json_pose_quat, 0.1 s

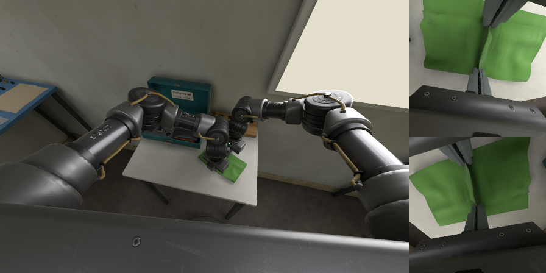R 495 -79 15, -13 10 -99, 59 81 0, 2. L 413 -21 14, 5 -4 -100, -59 -81 0, 3. Base. Head 5 55. Camera 121 6 693, 57 5 -82, 9 -100 0
{"right": {"position": [0.495, -0.079, 0.015], "rotation": [0.078, -0.308, -0.948, -0.027], "gripper": 0.002}, "left": {"position": [0.413, -0.021, 0.014], "rotation": [0.009, 0.950, -0.310, 0.029], "gripper": 0.003}, "base": [0.000, 0.000, 0.000], "head": [0.086, 0.959]}

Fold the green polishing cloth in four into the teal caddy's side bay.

{"right": {"position": [0.496, -0.079, 0.021], "rotation": [0.078, -0.313, -0.946, -0.027], "gripper": 0.000}, "left": {"position": [0.414, -0.020, 0.019], "rotation": [0.009, 0.950, -0.309, 0.027], "gripper": 0.000}, "head": [0.087, 0.959]}
